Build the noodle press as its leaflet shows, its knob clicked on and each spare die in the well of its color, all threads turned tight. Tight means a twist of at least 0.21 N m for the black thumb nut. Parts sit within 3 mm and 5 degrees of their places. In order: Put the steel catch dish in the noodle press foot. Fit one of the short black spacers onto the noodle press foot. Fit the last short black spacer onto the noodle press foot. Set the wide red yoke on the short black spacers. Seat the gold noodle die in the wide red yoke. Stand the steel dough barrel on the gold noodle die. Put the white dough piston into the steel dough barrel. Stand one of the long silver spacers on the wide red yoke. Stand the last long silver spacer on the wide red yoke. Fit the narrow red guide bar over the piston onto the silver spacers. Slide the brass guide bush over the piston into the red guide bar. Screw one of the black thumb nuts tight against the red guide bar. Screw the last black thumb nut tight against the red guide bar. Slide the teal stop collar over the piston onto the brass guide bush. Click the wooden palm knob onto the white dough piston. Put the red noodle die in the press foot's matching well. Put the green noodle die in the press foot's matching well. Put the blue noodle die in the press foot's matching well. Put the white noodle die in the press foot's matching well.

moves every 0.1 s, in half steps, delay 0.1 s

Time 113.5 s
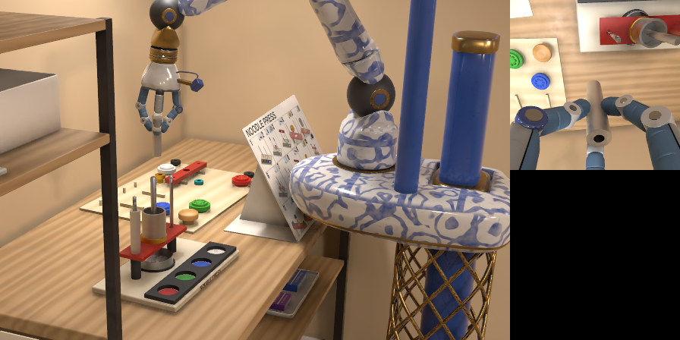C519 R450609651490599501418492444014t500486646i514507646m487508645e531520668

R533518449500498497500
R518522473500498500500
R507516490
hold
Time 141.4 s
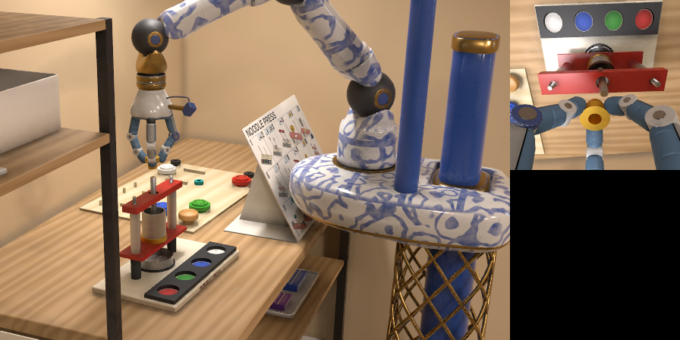C519 R449618624500600499418500443023t500481646i516510646m482510646e519530656

hold
hold
hold
hold
R500502503
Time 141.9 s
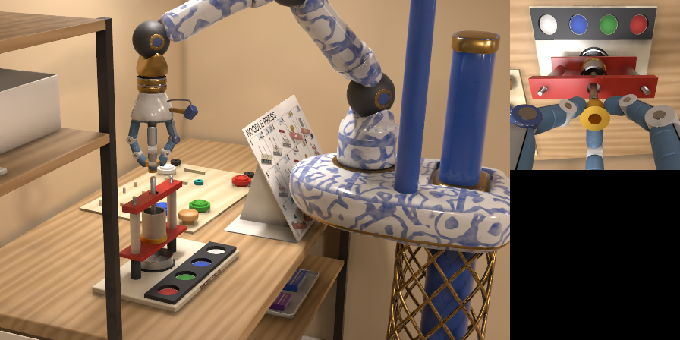C519 R449619621500600499419499441023t500481646i516510646m482510646e519530655

R500506503503500500500
R501510501
R500510500501500501500
R500510500
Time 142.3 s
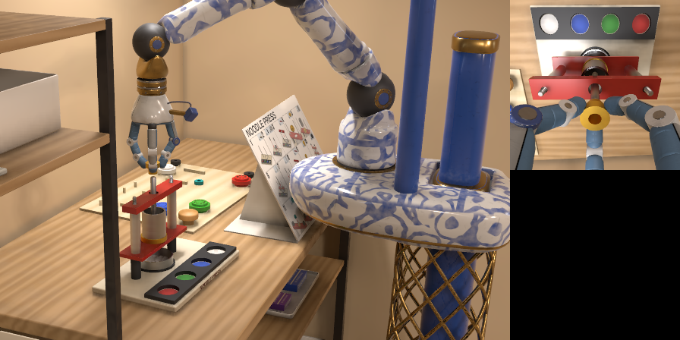C519 R449620622500600500419500441023t500481646i516510646m482510646e519531655

R500510500
R500510500
R501510501
R501508501
